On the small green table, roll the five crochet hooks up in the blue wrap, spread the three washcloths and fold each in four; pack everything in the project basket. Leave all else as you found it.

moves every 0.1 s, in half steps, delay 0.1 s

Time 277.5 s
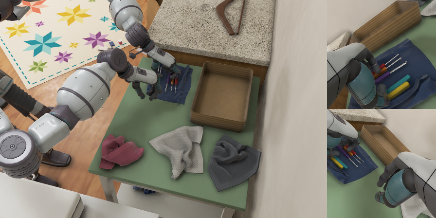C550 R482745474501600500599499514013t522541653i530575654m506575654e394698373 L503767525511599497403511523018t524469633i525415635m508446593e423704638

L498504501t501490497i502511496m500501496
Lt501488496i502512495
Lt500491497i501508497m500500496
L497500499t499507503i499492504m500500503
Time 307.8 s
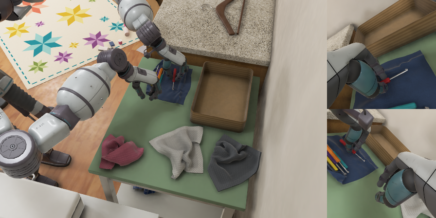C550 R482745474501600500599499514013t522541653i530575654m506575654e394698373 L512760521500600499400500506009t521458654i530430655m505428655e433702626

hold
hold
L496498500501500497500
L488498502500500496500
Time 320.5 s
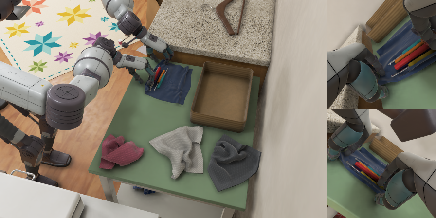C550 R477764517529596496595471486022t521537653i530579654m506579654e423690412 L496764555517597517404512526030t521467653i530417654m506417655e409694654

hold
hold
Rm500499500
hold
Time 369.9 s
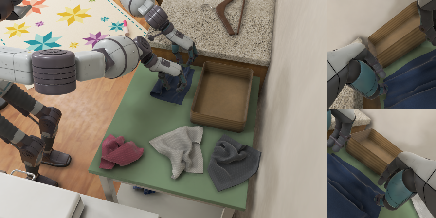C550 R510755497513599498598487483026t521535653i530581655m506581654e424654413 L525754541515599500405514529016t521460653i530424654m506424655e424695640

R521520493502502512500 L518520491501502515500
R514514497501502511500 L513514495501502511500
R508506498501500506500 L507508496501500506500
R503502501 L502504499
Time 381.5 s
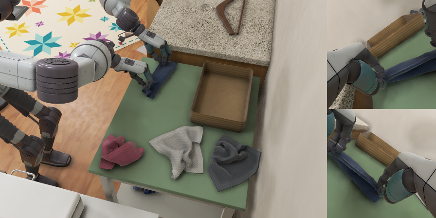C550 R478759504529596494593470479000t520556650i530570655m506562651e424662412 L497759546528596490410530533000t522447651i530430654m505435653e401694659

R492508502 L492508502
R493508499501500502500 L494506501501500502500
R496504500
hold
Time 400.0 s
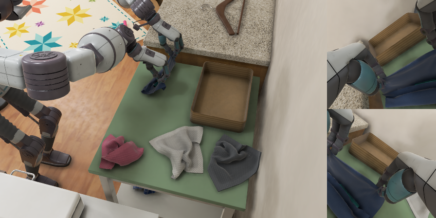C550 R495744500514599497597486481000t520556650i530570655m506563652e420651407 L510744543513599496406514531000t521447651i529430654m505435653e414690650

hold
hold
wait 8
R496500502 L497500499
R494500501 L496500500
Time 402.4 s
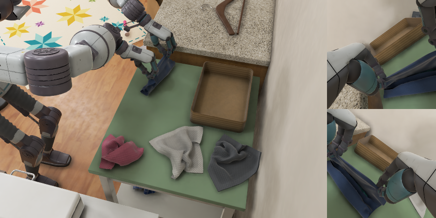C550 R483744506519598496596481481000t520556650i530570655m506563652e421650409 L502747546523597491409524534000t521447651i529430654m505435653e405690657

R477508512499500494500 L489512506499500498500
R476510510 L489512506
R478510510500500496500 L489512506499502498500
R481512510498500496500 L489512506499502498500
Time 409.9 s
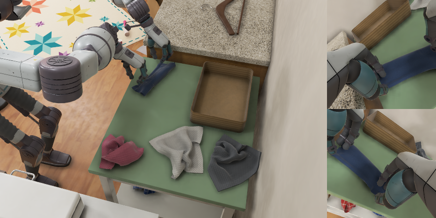C550 R467757515499600502594502467021t521537653i530578655m506578654e426663416 L494757551499600501411499545020t521463654i530422655m506421655e406689657

R499504494513496507500 L501502493506494511500
R499504494515496508500 L501504493507494512500
R499502494516494509500 L501504493505492513500
R499502494516494509500 L501504493505492513500
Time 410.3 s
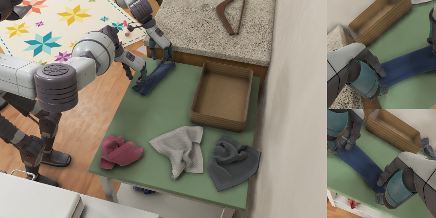C550 R467758514493599511595510471021t521537653i530578655m506578654e423666409 L494757550491599504410490541020t521463654i530422655m506421655e410688654

R499504494515496508500 L502504495508494514500
R500504496515496508500e484512470 L502506495507494512500
R500506496513496507500 L502510495504496507500
R500510496510498506500 L501512497
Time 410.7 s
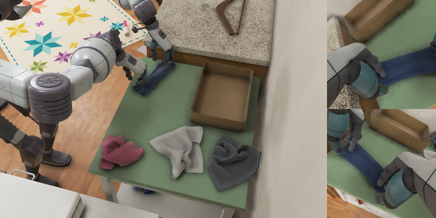C550 R466758513487597521595518476021t521537653i530578655m506578654e420669402 L494758548482598507409480536020t521463654i530422655m506421655e415689650

R498514496 L499514498
R500512500503500501500 L499512498
L500510500
R500506500
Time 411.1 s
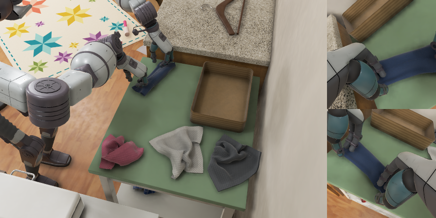C550 R466761513485596524595521477021t521537653i530578655m506578654e418671399 L494761548481598508409480536020t521463654i530422655m506421655e416690649

hold
hold
hold
L500502500
R500502500502498499500 L500502500501498502500
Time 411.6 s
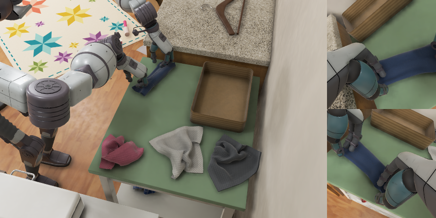C550 R466761513485596525595521477021t521537653i530578655m506578654e418672399 L494761548481598508409480536020t521463654i530422655m506421655e416690649

R498504501 L500504500
R498504501
R501502502 L498504501
R501502502 L498504501
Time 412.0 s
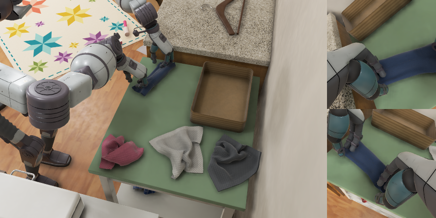C550 R466762513485596525595521478021t521537653i530578655m506578654e418672399 L494762548480598508409479535020t521463654i530422655m506421655e416691648

R498504501 L496504502
R495504503 L492504502
R493504504 L488504504
R493502504 L489504506
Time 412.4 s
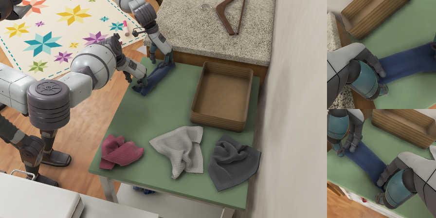C550 R465763514485596525595521478021t521537653i530578655m506578654e418673399 L492763548481598508409479535020t521463654i530422655m506421655e416691649

R492502502 L489504506
R492504502 L488504504
R492504502 L488504504
R493504504 L488502504
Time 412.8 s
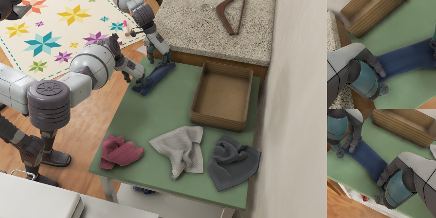C550 R464763514485596525595521478021t521537653i530578655m506578654e418673399 L490764549481598508409479535020t521463654i530422655m506421655e414691650

R493504504 L489502506
R490504503 L489504506
R490502503 L489504506
R492504502 L488504504
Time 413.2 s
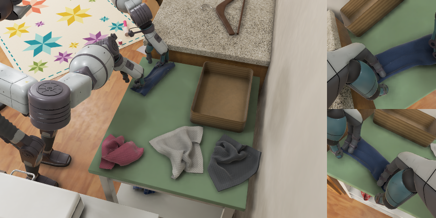C550 R462764515485596525595521478021t521537653i530578655m506578654e418674399 L488764550481598508409479535020t521463654i530422655m506421655e412690652

R495504503 L488504504
R495504503 L490502503i499500500
R493504504 L489502506
R492504502 L489502506
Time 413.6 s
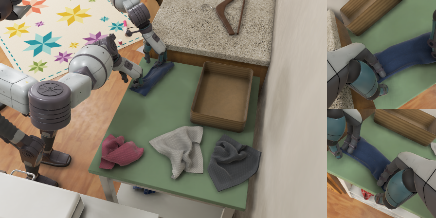C550 R460764515485596525595521478020t521537653i530578655m506578654e418674400 L486764551481598508409479535020t521462653i530422655m506421655e411690653

R492502502 L489502506
R492502502m500501501 L488502504m500501500
R493502504 L488502504
R493502504 L491502505i501499500
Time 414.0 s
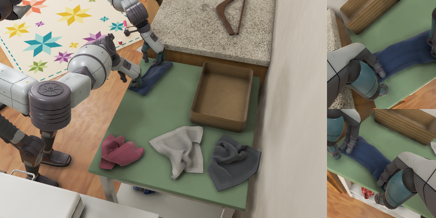C550 R459764516485596525595521478020t522537653i530578655m506578654e418675400 L483764552481598508409479535020t521462653i529422655m506422655e409690654

R492502502 L491502505
R492502502m500501501 L489500506
R492502502 L488500504m500499500
R492502502m500502501 L489502506
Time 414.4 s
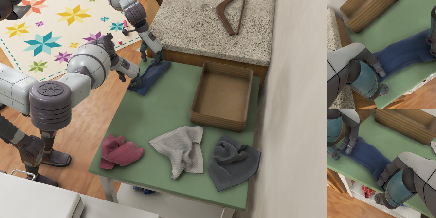C550 R457764516485596525595521478020t522537653i530578655m506578654e418675400 L481764553481598508409479535020t521462653i530421654m506422655e408689656

R492502502 L491502505
R492502502 L491500505
R492504502 L490500503
R492502502 L488500504
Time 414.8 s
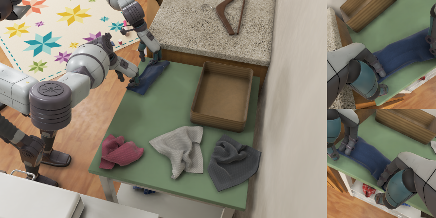C550 R456764517485596525595520478021t522537653i530578655m506579655e418675400 L479764554481598508409479535020t521462653i530421654m506422654e406689657

L491502505
R496502502 Li499501501
Rm499500500
hold
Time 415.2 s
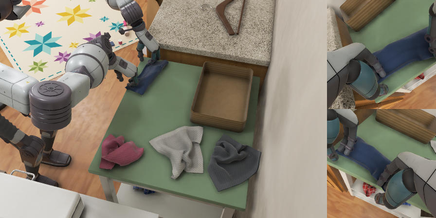C550 R455764517485596525595521478021t522537653i530578655m506579655e419675400 L478764555481598508409479535020t521462653i530422655m506422654e405689658

hold
Li500499499
Rm500500501
R500498500 L500498500
R500492500m501501501 L500492500
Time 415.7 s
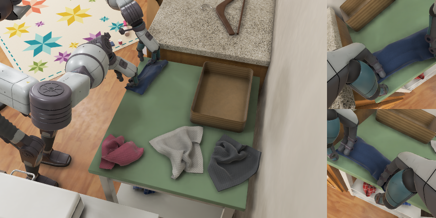C550 R455764517485596525595521478020t522537653i530578655m505578655e419675400 L478764555481598508409479535020t521462653i529422654m506422654e405689658

R501480497m501501500 L502484499
R502466495 L502474499t500498500m500501500
R505462484497498499500m500500499 L501470493498502496500t500496500i500504500m500504500
R510466472494496497500 L501474488497502495500t500494498i500502499m500502499
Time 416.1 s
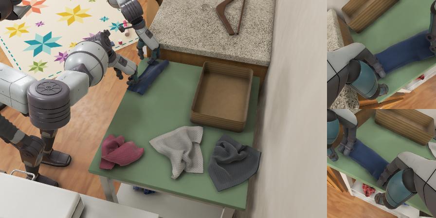C550 R455759516485596525595521478021t522537653i530578655m506579655e418673399 L478760554481598508409479535019t522462653i529422654m506422654e405688658

R512472462491494496500 L500480482495502491500t500499500i501500500m500501500
R513474457491492496500 L501484477493502488500t500499500i500501500m500501500
R512476455492492498500 L502486474494502485500t500494498i500504499m500502499
R512476455490492498500 L501486472494504485500t500501500i500499500m500501500
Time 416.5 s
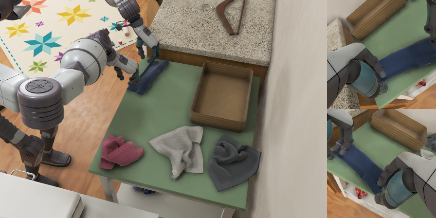C550 R457754509487597519597517481021t522537653i530578655m506579654e415666395 L478756551487599505408486537014t521459653i530423654m506424654e404687658

R514478454491492496500 L500486470493504483500t500499501i500501501m500503501
R515480456491494496500 L500490470492504484500i500501501m500502501
R516486453493494495500 L499496469492504486500i500504500
R519488454494494494500 L497500470492504486500
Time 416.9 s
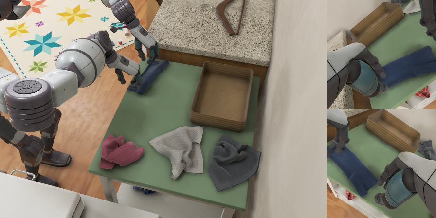C550 R461749498489599512598513486021t522537653i530578655m506579654e411661389 L479754544500600500408500540009t521456654i530426655m506427655e404688658

R519492451494496494500e477480474 L497502468492504486500i500501500
R519492451494496494500e477482474 L497502468492504484500
R518490452494496494500 L495504469492504484500
R516494453493496495500 L493508470492504486500e504514495
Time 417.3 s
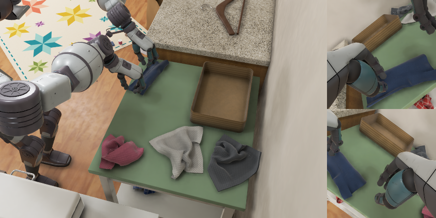C550 R465747487493599507599508489021t522537653i530578655m506579654e406657382 L479754537511599494410512543008t521456654i530428654m506427655e404691658

R520488453494496492500 L497502468492504486500
R518494452494496494500 L497506468494504485500
R517492455494496494500 L497508472493502488500
R514492463495496496500 L496510480495502491500
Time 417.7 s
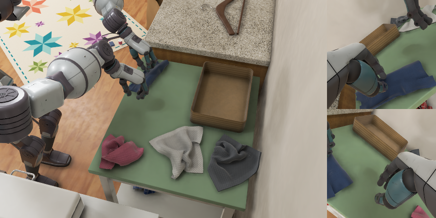C550 R469745477497600503600503492021t522537653i530578655m506579654e401656377 L478755530521597489413524544008t522456654i530428654m506427655e406694656

R511494474496496497500 L497510490497502495500
R507498483496498497500 L498512496
R504498491
R503500496
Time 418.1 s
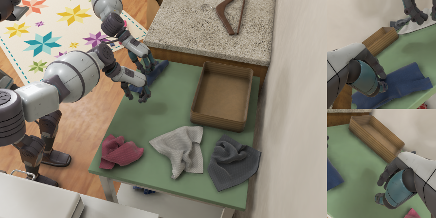C550 R471744472500600500600500494021t522537653i530578655m506579654e397655373 L478757528524596487415527545008t522456654i530428654m506427655e406697656

hold
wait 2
L501502502
hold
L500504500499500498500
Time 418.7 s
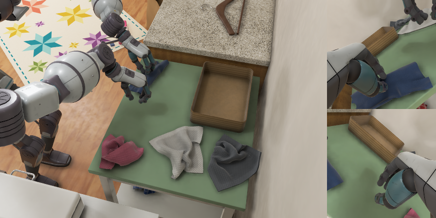C550 R471744471500600500600500494021t522537653i530578655m506579654e397655373 L478757528524596487415527545008t522456654i530428654m506427655e406697656

L499504498
L500506500498498496500
L500506500
L500506500500500496500
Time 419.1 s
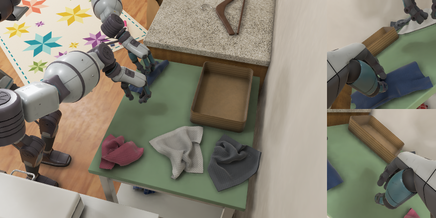C550 R471744471500600500600500494021t522537653i530578655m506579654e397655373 L478758528525596486415529544008t522456654i530428654m506427655e405698656

L500506500
L500508500499500498500
L500508500
L500508500
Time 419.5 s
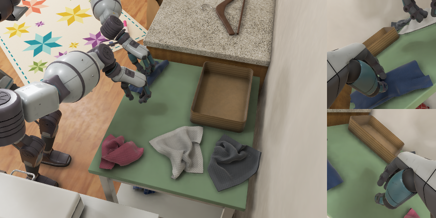C550 R471744471500600500600500494021t522537653i530578655m506579654e397655373 L478759528527595486415531544008t522456654i530428654m506427655e405699656

L500506500
L500506500
L500506500
L500506500
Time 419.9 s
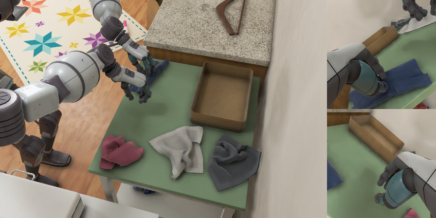C550 R471744471500600500600500494021t522537653i530578655m506579654e397655373 L478761528527595486415531544008t522456654i530428654m506427655e405699656

L500500500
hold
hold
hold
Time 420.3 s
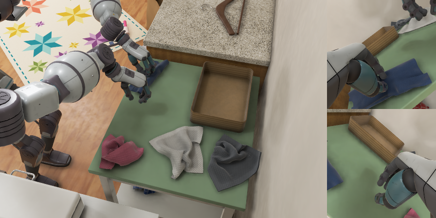C550 R471744471500600500600500494021t522537653i530578655m506579654e397655373 L478761528528595486415531544008t522456654i530428654m506428654e404700656

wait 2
Lm500501500
Li500501500
hold
L500504500499500498500t500502499i500498500m500498500
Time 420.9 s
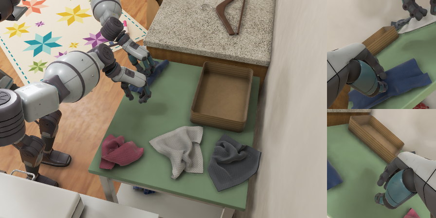C550 R471744471500600500600500494021t522537653i530578655m506579654e397655373 L478761528528595486415531544007t522456654i530428654m506428654e404700656

L496504502497500495500t500500499i501499500m500499500
L495504503496500493500t500503500i501496501m500496500
L495506503496500493500t500501500
L496506502496500493500t500505500i500494500m499494500
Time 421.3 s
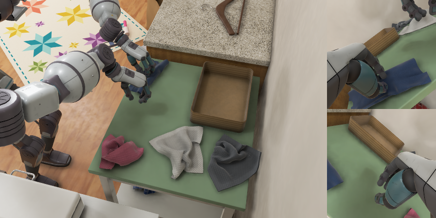C550 R471744471500600500600500494021t522537653i530578655m506579654e397655373 L478761528531594485417534543010t522457653i530427655m506427654e403700656

L496504502t500501500i500497500m499498500
L497504504t500503500i499495499m500495500
L497504504i499497500m500497501
L496504502t500505501i499494500m500493501
